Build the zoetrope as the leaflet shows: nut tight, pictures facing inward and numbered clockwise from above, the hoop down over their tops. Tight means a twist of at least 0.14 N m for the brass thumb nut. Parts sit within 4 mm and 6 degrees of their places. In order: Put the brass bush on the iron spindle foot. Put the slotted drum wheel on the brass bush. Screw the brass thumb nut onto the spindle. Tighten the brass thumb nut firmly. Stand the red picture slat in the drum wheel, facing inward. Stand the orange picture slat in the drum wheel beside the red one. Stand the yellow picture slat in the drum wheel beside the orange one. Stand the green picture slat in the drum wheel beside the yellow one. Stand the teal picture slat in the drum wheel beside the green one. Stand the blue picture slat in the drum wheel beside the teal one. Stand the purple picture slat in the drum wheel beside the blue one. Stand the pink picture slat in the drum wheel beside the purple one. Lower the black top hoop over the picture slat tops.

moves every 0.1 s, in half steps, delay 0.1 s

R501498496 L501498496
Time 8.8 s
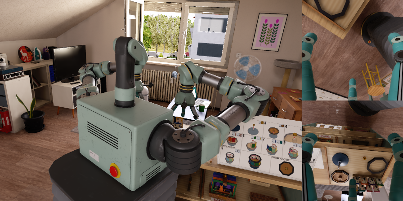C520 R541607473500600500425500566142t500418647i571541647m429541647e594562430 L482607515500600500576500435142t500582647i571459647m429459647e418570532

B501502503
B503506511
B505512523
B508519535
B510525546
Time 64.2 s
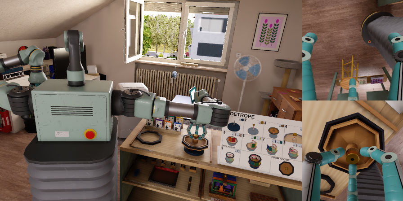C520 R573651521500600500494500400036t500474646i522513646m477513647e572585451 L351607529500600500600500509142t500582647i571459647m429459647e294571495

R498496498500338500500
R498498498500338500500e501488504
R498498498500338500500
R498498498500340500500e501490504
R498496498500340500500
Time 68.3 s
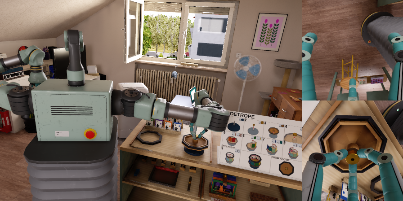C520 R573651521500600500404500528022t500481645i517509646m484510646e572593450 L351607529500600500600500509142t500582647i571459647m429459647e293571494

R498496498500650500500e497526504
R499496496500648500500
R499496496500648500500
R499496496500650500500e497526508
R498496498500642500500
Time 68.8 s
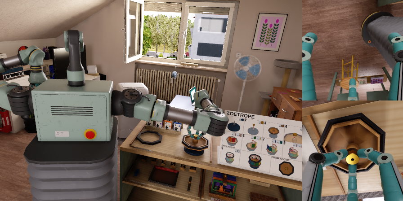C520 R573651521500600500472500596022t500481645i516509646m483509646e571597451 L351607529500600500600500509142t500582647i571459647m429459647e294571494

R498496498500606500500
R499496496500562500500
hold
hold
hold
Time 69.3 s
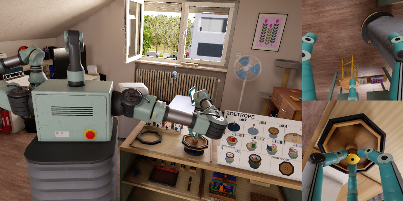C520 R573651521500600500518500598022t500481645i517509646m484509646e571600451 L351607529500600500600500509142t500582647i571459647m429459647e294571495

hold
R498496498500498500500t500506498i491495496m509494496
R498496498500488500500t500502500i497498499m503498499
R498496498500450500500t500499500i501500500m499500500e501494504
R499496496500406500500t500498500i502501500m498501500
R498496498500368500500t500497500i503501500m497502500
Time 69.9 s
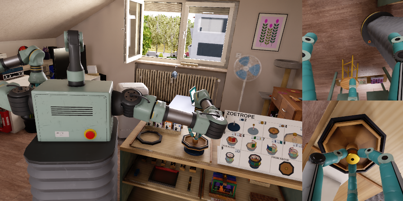C520 R573651521500600500490500600027t500479646i519511646m481510646e571599451 L351607529500600500600500509142t500582647i571459647m429459647e294571495

R498496498500350500500t500497500e506468503
R498496498500342500500t500499500
R498496498500340500500t500499500i502502500m498502500e504478503
R498496498500338500500t500498500i502502500m498502500
R498498498500338500500i502502500
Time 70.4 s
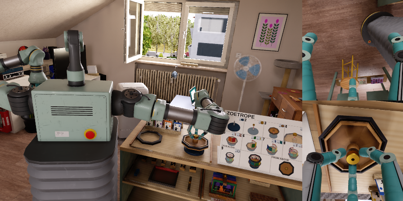C520 R573651521500600500409500541034t500475646i522513646m478513646e572594450 L351607529500600500600500509142t500582647i571459647m429459647e294571495

R498496498500338500500t500498501m498501500e503476505
R498498498502338500500
R498496498502338500500i501500500
R498496498500338500500e502480500
R498496498500340500500
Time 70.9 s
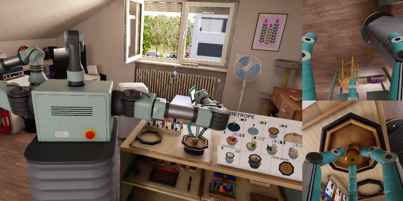C520 R573651521500600500421500438037t500474647i523513646m477513647e572589450 L351607529500600500600500509142t500582647i571459647m429459647e294571495

R498496500500340500500
R498498498500340500500e501482504
R498496498502338500500
R498496498502338500500
R498496498500338500500e501484506
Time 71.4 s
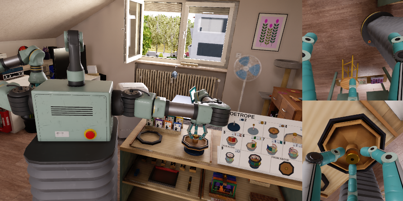C520 R573651521500600500517500401037t500474647i523513646m477513647e572585451 L351607529500600500600500509142t500582647i571459647m429459647e294571495

R498498498500338500500
R498498498500338500500
R498496498500338500500e501486504
R498496498500338500500
R498496498500338500500
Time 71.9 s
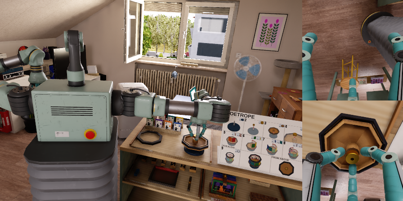C520 R573651521500600500595500469037t500474647i523513646m477513647e573582451 L351607529500600500600500509142t500582647i571459647m429459647e294571495

R498496498500338500500e501490504
R498498498500338500500
R498498498500348500500
R498498498500388500500
R498496498500434500500
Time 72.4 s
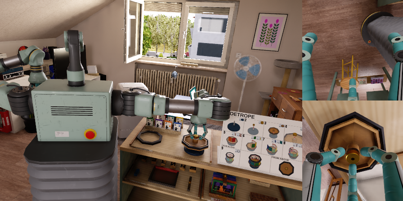C520 R573651521500600500580500560037t500474647i523513646m477513647e572579452 L351607529500600500600500509142t500582647i571459647m429459647e294571495

hold
R498496498
hold
hold
R498498498500502500500t500505500i497498500m503498500
R498498498500504500500i496498500m504498500
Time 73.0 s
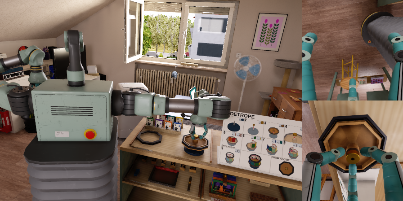C520 R573651521500600500575500566035t500475647i522513646m477513647e572579452 L351607529500600500600500509142t500582647i571459647m429459647e294571495

R498498498500506500500t500506500i496498500m504498500
R498496498500514500500t500504500i496498500m504498500
R498496498502546500500t500503500i496498500m504497500e501510504
R498496498502582500500t500504498i496497498m504498498
R500498498500616500500t500507496i492495495m507496496
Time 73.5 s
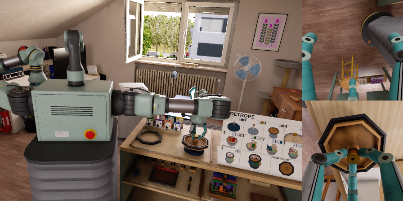C520 R573651521500600500586500550025t500480647i519510647m482510647e573579451 L351607529500600500600500509142t500582647i571459647m429459647e294571495

R500498498500636500500t500510495i488494494m510494494e502514502
R500498498500646500500
R500496498500648498500i488496495m509493496
R500496498500650498500t500510495i487496494m509493495e500518500 Le502500502
R500496498500650500500
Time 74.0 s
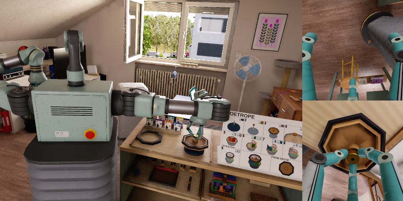C520 R573651521500600500592500460022t500481646i518509646m484510645e572582451 L351607529500600500600500509142t500582647i571459647m429459647e294571495

R500496498500650500500
R501496496500650500500e498518500
R499496496500650498500
R499496496500650498500
R499496496500650500500e499516504
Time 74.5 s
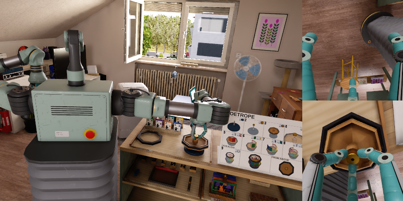C520 R573651521500600500516500401022t500481646i517509645m483509645e572585451 L351607529500600500600500509142t500582647i571459647m429459647e293571495

R499496496500650500500
R499496496500650500500
R499496496500650500500e499518504
R498496498500650500500
R498496498500650500500e499522506
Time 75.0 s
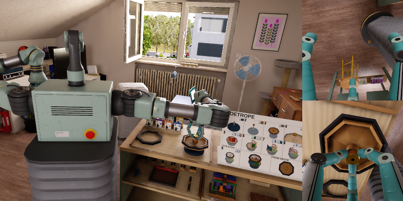C520 R573651521500600500425500433022t500481646i517510645m483509646e572588450 L351607529500600500600500509142t500582647i571459647m429459647e294571495

R498496498500650500500
R498496498500650500500e498524502
R498496498500650500500
R498496498500650500500
R498496498500650500500e497524504
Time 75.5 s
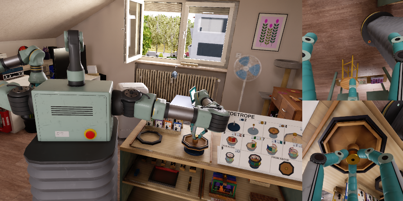C520 R573651521500600500404500527022t500482645i517510645m483510646e572592450 L351607529500600500600500509142t500582647i571459647m429459647e294571495

R498496498500650500500
R498496498500650500500
R498496498500650500500e497528508
R498496498500650500500
R498496498500642500500
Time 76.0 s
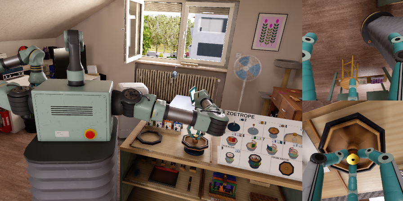C520 R573651521500600500481500598022t500482645i517510645m483510645e571597450 L351607529500600500600500509142t500582647i571459647m429459647e293571495

R498496498500606500500
hold
hold
R498496500500508500500
hold
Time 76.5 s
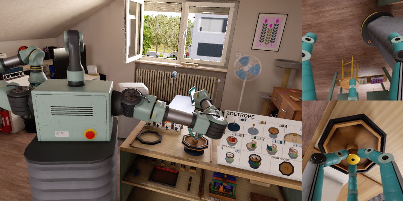C520 R573651521500600500517500599022t500482645i517510645m483510645e571599451 L351607529500600500600500509142t500582647i571459647m429459647e294571495

hold
Rt500507498i491495496m509494496
Rt500504499i494497498m505496498
R498496498500498500500t500502499i498499499m502499499
R498496498500488500500t500500499i500501500m500501500e499504504
R498496498500452500500t500499499i501502500m498501500
R498496498500408500500t500497500i502502500m497502500
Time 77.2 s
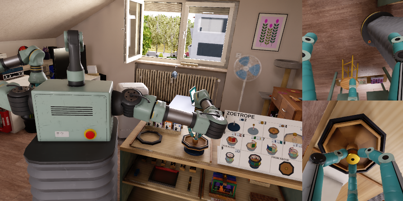C520 R573651521500600500505500600027t500479646i518511646m481510646e571599451 L351607529500600500600500509142t500582647i571459647m429459647e294571495

R498496498500372500500t500497500i503502500e504476499
R498496498500354500500i502501500
R498498498500346500500t500498500i502501500m498501500
R498498498500344500500t500498500i502501500e504472499
R498498498500342500500t500498501m498501501
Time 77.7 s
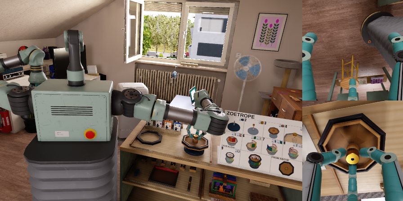C520 R573651521500600500420500560034t500475646i522513646m478512646e572594451 L351607529500600500600500509142t500582647i571459647m429459647e294571495

R498496498500342500500t500498501e503478505
R498496498500342500500
R498496498500342500500i501500501
R498496498500342500500e502480500
R498496498502340500500
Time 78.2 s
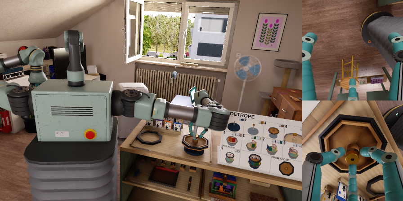C520 R573651521500600500405500470037t500474647i523513647m477513647e572589451 L351607529500600500600500509142t500582647i571459647m429459647e294571495

R498496498502342500500
R498498498500342500500e502482502
R498498498500342500500
R498496498500342500500
R498496498500342500500e501484506
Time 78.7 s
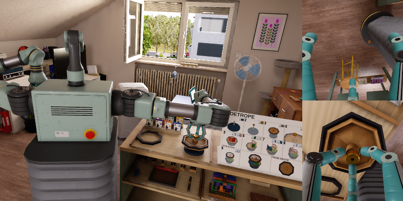C520 R573651521500600500479500402037t500474647i523513647m477513647e572586451 L351607529500600500600500509142t500582647i571459647m429459647e294571495

R498496498500342500500
R498496498500340500500
R498498498500340500500e499486504
R498496498500340500500
R498496498502342500500
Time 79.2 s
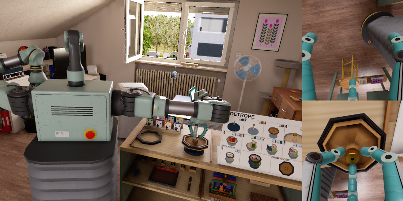C520 R573651521500600500575500434037t500474647i523513647m477513647e573582451 L351607529500600500600500509142t500582647i571459647m429459647e294571495

R498496498500342500500e501490504
R500498498500342500500
R500498498500342500500
R498498498500350500500e501490506
R498496498500388500500
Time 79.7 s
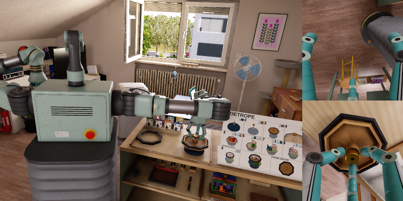C520 R573651521500600500594500533037t500474647i523513647m477513647e572580451 L351607529500600500600500509142t500582647i571459647m429459647e294571495

R498496498500434500500
hold
hold
hold
hold
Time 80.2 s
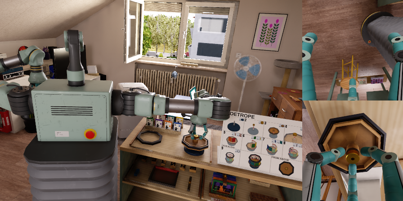C520 R573651521500600500581500558037t500474647i523513647m477513647e573579451 L351607529500600500600500509142t500582647i571459647m429459647e294571495

R498498498500502500500t500505500i496497500m504498500
R498498498500504500500t500506500i495497500
R498496498500506500500t500506500i495497500m505497500
R498496498500514500500t500504500i495498500m505497500
R498496498500546500500t500504498i495497497m505497498
R498498498500582500500t500507497i490495495m508496496
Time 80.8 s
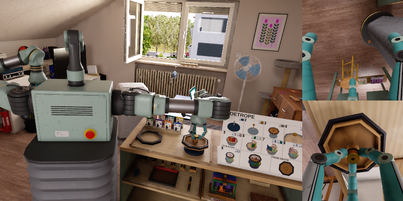C520 R573651521500600500588500547025t500480647i519510647m483510647e573579452 L351607529500600500600500509142t500582647i571459647m429459647e294571495

R498498498500614500500i490495495m508495496e502512502
R498496500500634498500t500507496
R498496500500642498500
R498496498500646498500t500508497i490495495m508495496e502514498
R498496498502646500500t500509496i489494494m509495495
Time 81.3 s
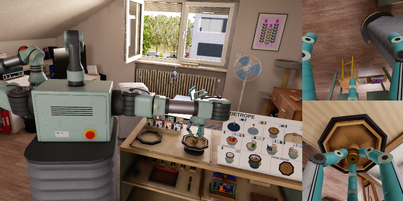C520 R573651521500600500592500462023t500480646i518510646m483509646e573581452 L351607529500600500600500509142t500582647i571459647m429459647e294571495

R500496498502648500500t500510496i487493494m511494494
R500496498502648500500e500518500 Le502498502
R500496498500648500500
R500496498500648500500
R500496498500648500500e499514504
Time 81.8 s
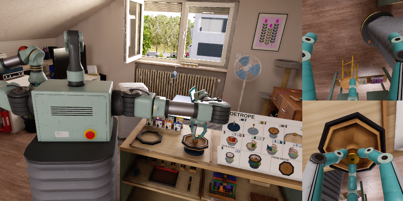C520 R573652521500600500529500404023t500481646i517510646m483509646e572584451 L351607529500600500600500509142t500582647i571459647m429459647e294571495

R498496498500648500500
R498496498500648500500e499518504
R498496498500648500500
R499496496500648500500e499520506
R499496496500648500500
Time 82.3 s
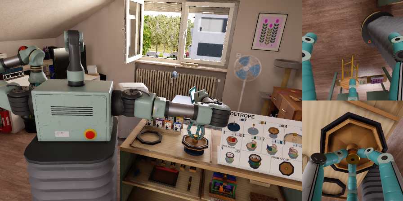C520 R573652521500600500428500430023t500481646i517510646m483509646e572587450 L351607529500600500600500509142t500582647i571459647m429459647e294571495

R499496496500648500500e499520506
R499496496500646500500
R498496498500646500500e499522508
R498496498500646500500i488492494m512494494
R498496498500648500500e497526504
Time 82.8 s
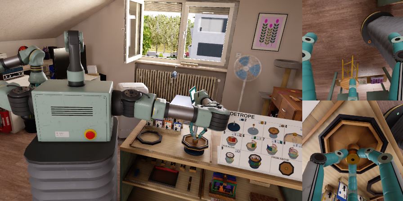C520 R573652521500600500401500511023t500481646i518508646m484511646e572591450 L351607529500600500600500509142t500582647i571459647m429459647e294571495

R498496498500648500500t500506497i491496496m507494496
R498496498500648500500i490499496m505491496
R498496498500648500500t500507497i488501496m504489496e497524504
R498496498500644500500t500508497i488502496m505486496
R498496498500500500500t500509496i486502495m506484494
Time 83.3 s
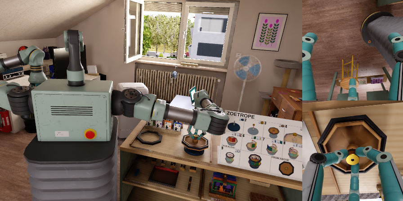C520 R573651521500600500454500589022t500481646i518506646m485513646e571596450 L351607529500600500600500509142t500582647i571459647m429459647e294571495

Rm506484494
R498498498i486501495m507486494
hold
hold
R500498498500498500500i490497495m512490493
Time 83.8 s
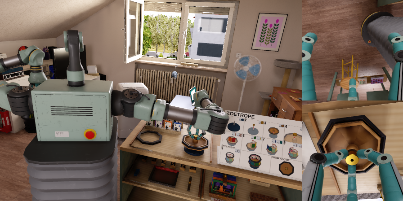C520 R572652521500600500438500578022t500481646i515510645m481508646e572594450 L351607529500600500600500509142t500582647i571459647m429459647e294571495

R500498500500512500500t500514494i485493492m519487489
R500498500500528500500t500516492i483492490m521487487
R500498498500540500500i483492490e499510506
R500496498500544500500m520486488
R500496498500546500500m519485488
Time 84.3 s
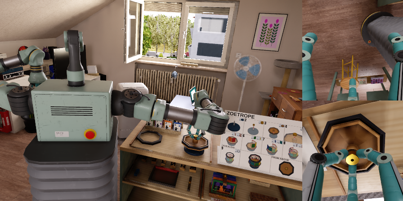C520 R573652521500600500451500587021t500482646i516508645m483511645e572595451 L351607529500600500600500509142t500582647i571459647m429459647e294571495

R500496498500546500500i481494490m518483488
R498498498500548500500i479495490m516482489
R498498498500546498500
R498498498500538498500i478497489m515481488e498514500
R498496498500494500500
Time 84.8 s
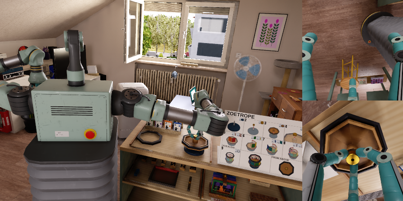C520 R572652521500600500480500598021t500482646i517505645m485513645e571596451 L351607529500600500600500509142t500582647i571459647m429459647e294571495

Ri478499490m514479488
hold
Ri479500491m514478488
hold
R500496498500502500500
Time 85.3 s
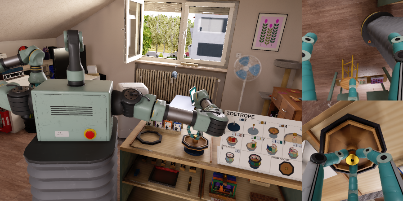C520 R572652521500600499471500596021t500482646i515507645m483511646e571596451 L351607529500600500600500509142t500582647i571459647m429459647e293571495

R502496498500510500500
R502498498500518500500
R502498498500524500500i480500491m515478487
R500496498500526500500
R500496498500520500500t500516492i480501492m514477487
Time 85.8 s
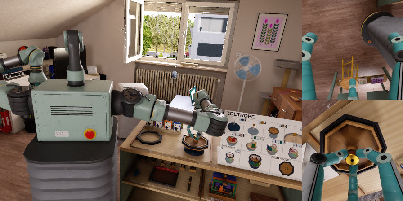C520 R572652521500600499482501598021t500482646i516507645m483511646e571597451 L350607529500600500600500509142t500582647i571459647m429459647e293571495

hold
hold
hold
hold
Rt500508496i491499496m509490494
Rt500501500i500499500m501500500
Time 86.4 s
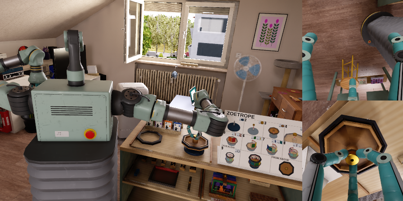C520 R572651521500600499485501599024t500480646i517507646m483513646e571597451 L351607529500600500600500509142t500582647i571459647m429459647e294571495

Rt500499500i501501500m499500500
R500498498t500498500i502502500m497500500
R500498498t500497500i502503500m496500500
hold
Rm499500500
hold
R495484503502494500500t500499500i502501500
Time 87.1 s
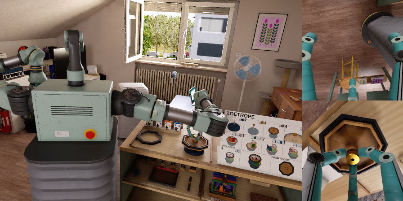C520 R573652521500600499486501599030t500477646i520510646m479513646e571597451 L351607529500600500600500509142t500582647i571459647m429459647e294571495

R489462514502484500500t500498500i502502500m499500500
R475456536502462498500
R458466568502432498500
R443486594500408500500
R436498609500392500500
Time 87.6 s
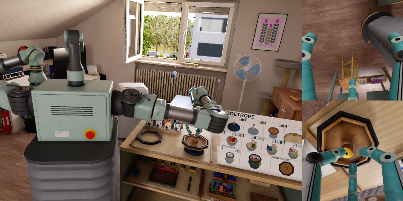C520 R569646528500600500464500593034t500475646i521512646m479513646e573591459 L351607528500600500600500509142t500582647i571459647m429459647e294571495

R433502614500386500500
R433500614502384500500
R432498612502384500500t500499500
R432496612502384500500e467444632
R431496614502384500500
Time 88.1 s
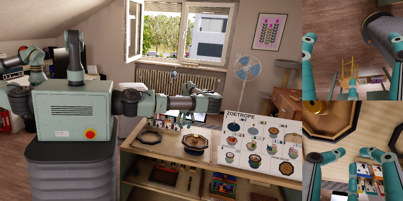C520 R555647552500600500407500536034t500474646i522512646m479513646e570580483 L351607529500600500600500509142t500582647i571459647m429459647e293571495

R431496616502386500500
R433496616502386500500
R431496614502384500500
R431496614502384500500
R431496614502384498500
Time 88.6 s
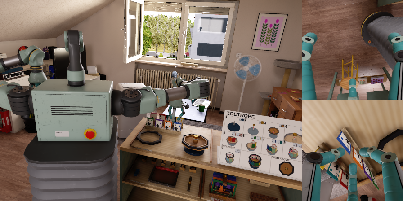C520 R543647575500600500408499460034t500474646i522512646m479513646e560572508 L351607529500600500600500509142t500582647i571459647m429459647e293571494

R433496614502384498500
R433496614502384500500
R439502603502396500500
R449512581502416500500
R466516553502442498500
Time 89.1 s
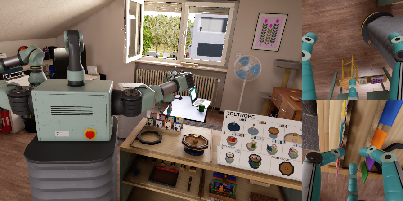C520 R531647595500600500453500412034t500474646i522512646m479513646e543572528 L351607529500600500600500509142t500582647i571459647m429459647e293571494

R481510527
hold
hold
R498498498500498500500
hold
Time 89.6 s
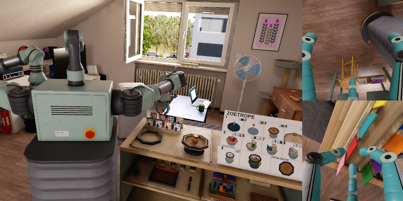C520 R528649600500600500471501404034t500474646i522512646m479513646e539573532 L351607529500600500600500509142t500582647i571459647m429459647e293571494

hold
hold
R501514496t500504500i497499500m503497500
R501532496
R501542496t500504500i497498500m503498500
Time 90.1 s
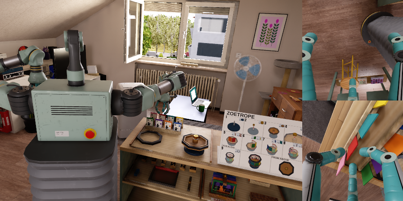C520 R528651600500600500472500404030t500477646i520511646m480511646e539574532 L350607529500600500600500509142t500582647i571459647m429459647e293571494

R500540498t500504500i497498500m504498500
R500528498t500504500i497498500
Rt500504500i497498500m504498500
Rt500504500i497498500m504498500
Rt500504500i497498500m504498500
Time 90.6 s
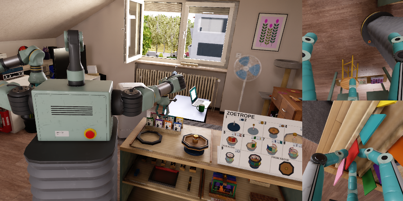C520 R528657600500600500472500404018t500483646i516509646m485509646e539577533 L351607529500600500600500509142t500582647i571459647m429459647e293571494

Rt500504500i496498500m504498500
Rt500504500m504498500
Rt500504500i496498500m504498500
Rt500504500i496498500m504497500
Rt500505500i496498500m504497500
